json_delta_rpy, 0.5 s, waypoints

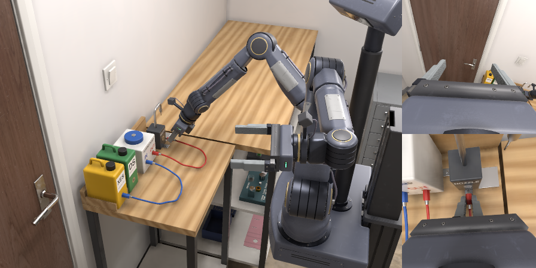R 637 -223 50, 53 0 -85, -1 -100 0, 13. L 230 355 496, 98 17 -7, 17 -98 9, 110. Base. Camera 45 1180 1103, 26 -78 -56, -95 -32 0

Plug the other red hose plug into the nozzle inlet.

{"right": {"position": {"x": 12.0, "y": 1.9, "z": -2.0}, "grip": 0.00}, "left": {"position": {"x": 0.3, "y": -0.1, "z": 0.0}, "rotation": {"roll": 0.0, "pitch": -0.1, "yaw": 0.0}}}
